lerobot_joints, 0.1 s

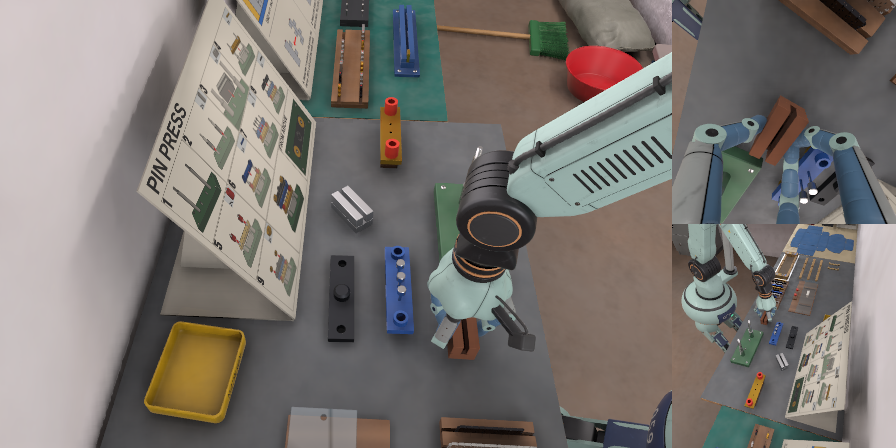R joints -4 6 126 -1 37 -16, 347 24 41, 0 0 -100, 94 35 0, 23, tips 0 -30 146, 6 13 140, -5 13 140. Torso joints 155. Base. Camera 356 408 689, 25 -58 -78, -92 -39 0
{"j1.pos": -3.9, "j2.pos": 6.2, "j3.pos": 125.8, "j4.pos": -1.3, "j5.pos": 37.0, "j6.pos": -15.6, "grip.pos": 16, "thumb_x.pos": 0.0, "thumb_y.pos": -30.0, "thumb_z.pos": 146.2, "index_x.pos": 5.9, "index_y.pos": 13.5, "index_z.pos": 139.9, "middle_x.pos": -5.3, "middle_y.pos": 13.4, "middle_z.pos": 140.0, "t1.pos": 155.0, "forward.pos": 0.0, "left.pos": 0.0, "turn_left.pos": 0.0}

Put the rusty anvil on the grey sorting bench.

{"j1.pos": -3.7, "j2.pos": 7.8, "j3.pos": 126.5, "j4.pos": -1.2, "j5.pos": 34.4, "j6.pos": -15.8, "grip.pos": 6, "thumb_x.pos": 0.0, "thumb_y.pos": 9.4, "thumb_z.pos": 123.3, "index_x.pos": -14.7, "index_y.pos": -8.3, "index_z.pos": 118.0, "middle_x.pos": 15.4, "middle_y.pos": -9.3, "middle_z.pos": 117.0, "t1.pos": 155.1, "forward.pos": 0.0, "left.pos": 0.0, "turn_left.pos": 0.0}
